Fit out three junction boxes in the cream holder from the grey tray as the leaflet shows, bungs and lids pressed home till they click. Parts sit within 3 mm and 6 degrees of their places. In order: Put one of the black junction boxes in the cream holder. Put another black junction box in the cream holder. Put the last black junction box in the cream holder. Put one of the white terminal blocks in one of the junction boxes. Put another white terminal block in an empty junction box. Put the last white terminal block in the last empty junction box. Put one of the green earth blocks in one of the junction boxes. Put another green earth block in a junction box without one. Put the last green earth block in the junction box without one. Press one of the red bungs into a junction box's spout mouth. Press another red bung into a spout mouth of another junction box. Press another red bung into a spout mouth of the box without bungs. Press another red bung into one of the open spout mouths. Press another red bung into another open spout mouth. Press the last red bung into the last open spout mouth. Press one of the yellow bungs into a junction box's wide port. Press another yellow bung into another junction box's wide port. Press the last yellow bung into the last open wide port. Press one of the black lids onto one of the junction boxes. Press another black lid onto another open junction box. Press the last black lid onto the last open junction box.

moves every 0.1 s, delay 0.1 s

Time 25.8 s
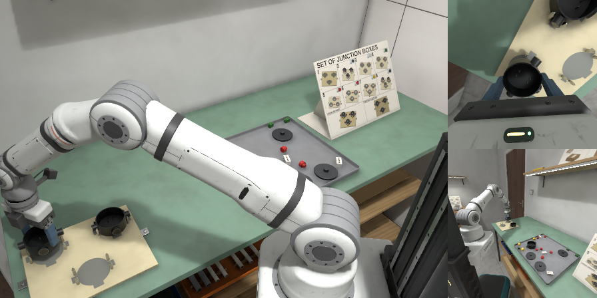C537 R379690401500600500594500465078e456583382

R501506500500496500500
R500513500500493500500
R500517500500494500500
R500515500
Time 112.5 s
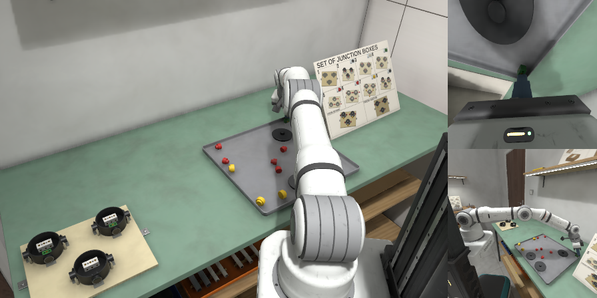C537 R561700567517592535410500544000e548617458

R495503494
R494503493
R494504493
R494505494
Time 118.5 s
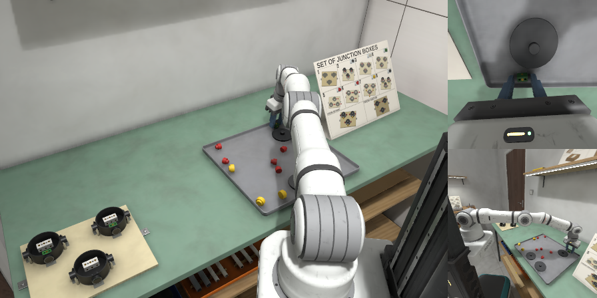C537 R548703556492599511420500440035e549627459

hold
hold
hold
hold
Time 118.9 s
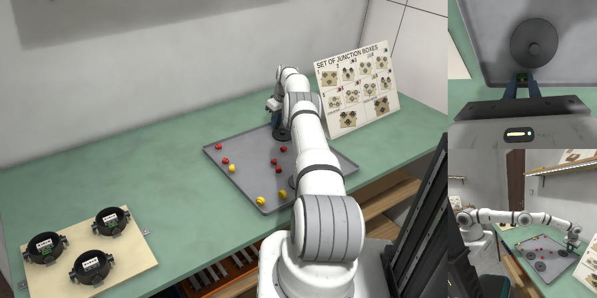C537 R548703556492599511420500440021e549627459

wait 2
R500488500
R499475499
R495462494
R489461486500501500500
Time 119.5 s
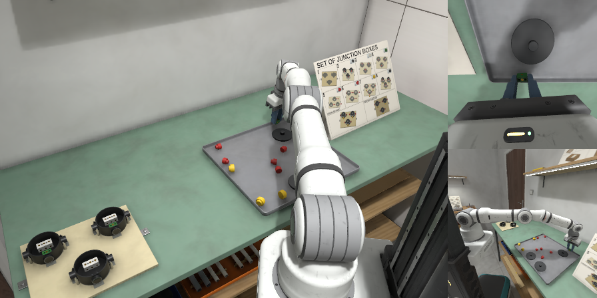C537 R547695556492599511420500440021e548617458

R479467474
R471478462
R465489455
R463496452
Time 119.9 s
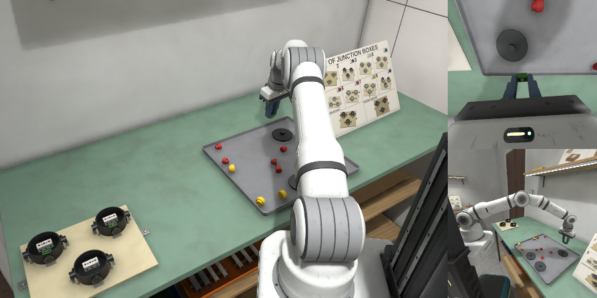C537 R537685542492599512420501441021e543588451

R462500451
R462500451499501500500
R462500452
R463500452
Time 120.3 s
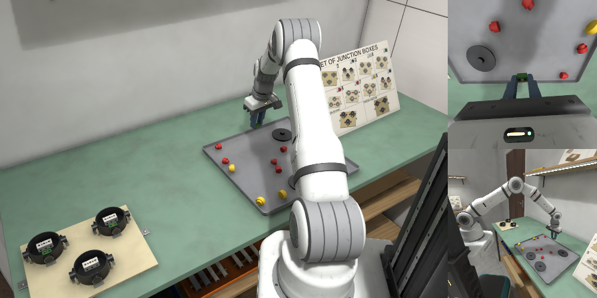C537 R521685522492599512419501441021e535571442

R463500452
R463500452
R462500452500501501500
R462500452
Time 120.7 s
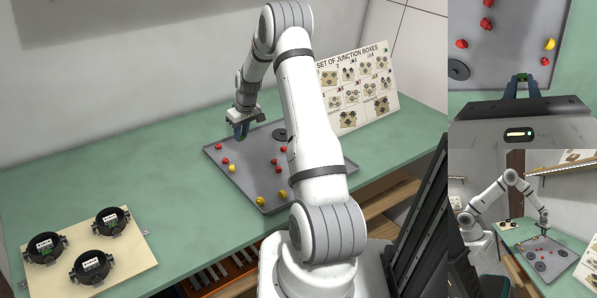C537 R507685503492599512419501442021e526561432

R463500452
R463500453499500500500
R463500453
R462499452
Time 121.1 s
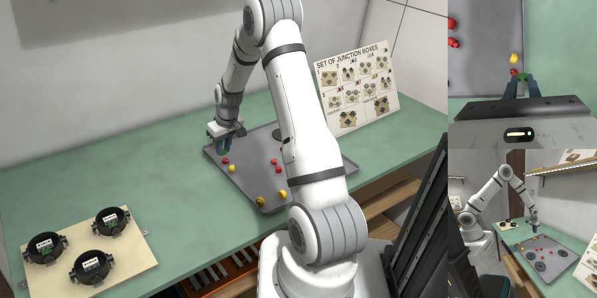C537 R492685483492599512418501442021e518554423

R462500451
R462500452500501500500
R462500453
R463500452
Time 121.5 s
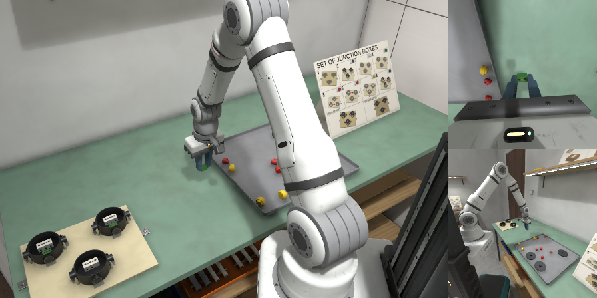C537 R477685463493599513418501443021e509550413

R463500452499500501500
R463500452
R462500452499501501500
R462500451
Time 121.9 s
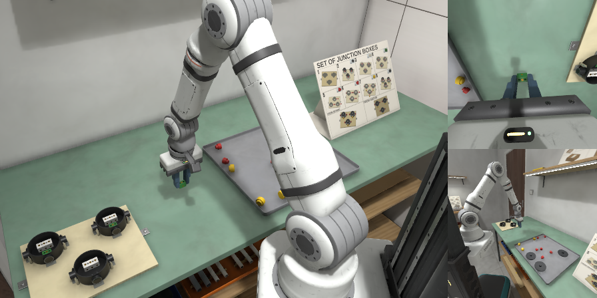C537 R462685444492599512417500444021e500548403

R462499452
R463499452
R463500452500501500500
R463500452
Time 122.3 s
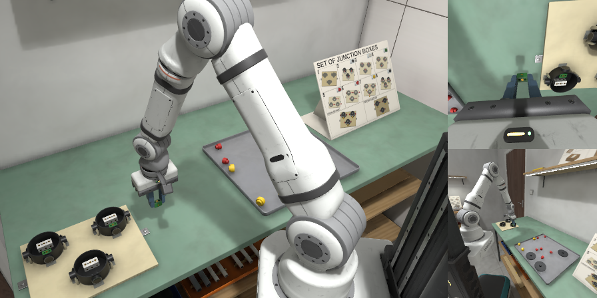C537 R447685424492599512417501444021e492547392

R462500452
R462500452
R463500452
R463501452499501501500
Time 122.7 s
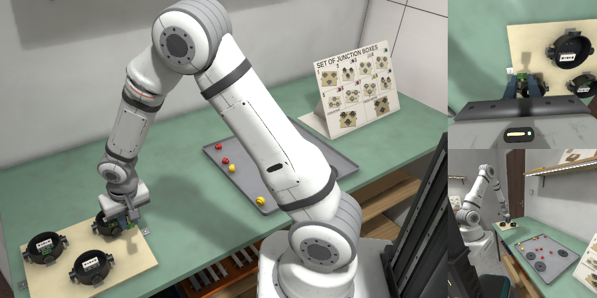C537 R432685405493599513417501445021e484549380

R464503453
R465507456
R473514465
R481520476
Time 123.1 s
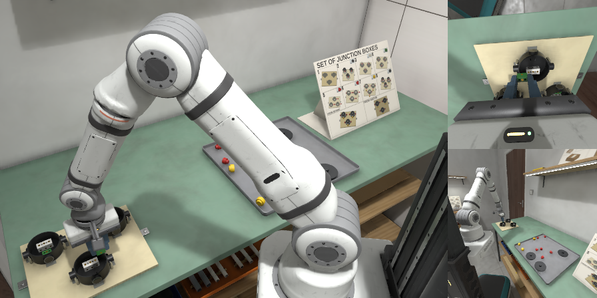C537 R419688387493599512416500446021e476554371

R491516488
R497507496
hold
hold
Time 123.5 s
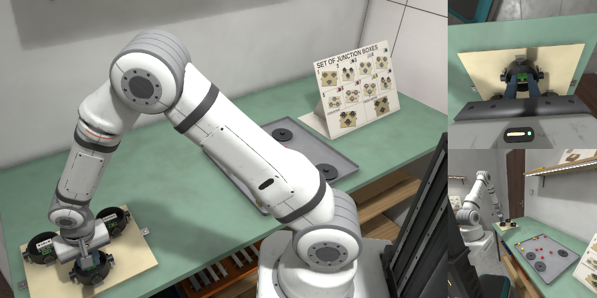C537 R416692384492599512416500446021e472557370

R500500500
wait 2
R501507500500501500500
R502514500
R501518500
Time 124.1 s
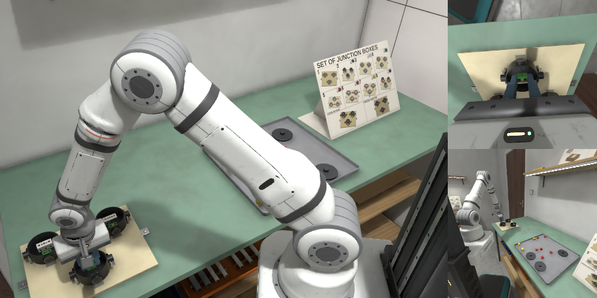C537 R417694384492599512416500446021e471559370

R500516500
R500514500
R500511500
R500506500
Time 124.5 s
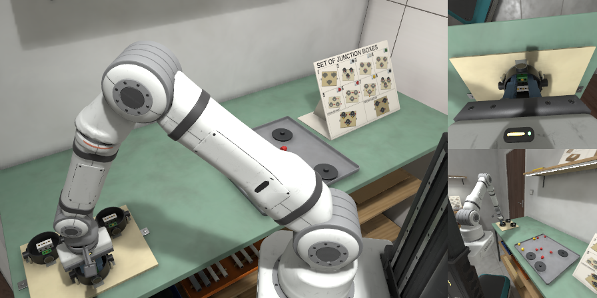C537 R417700384492599512416500446021e467562370

hold
hold
R500500500
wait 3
R500500500500500500510
R500500500500500500505
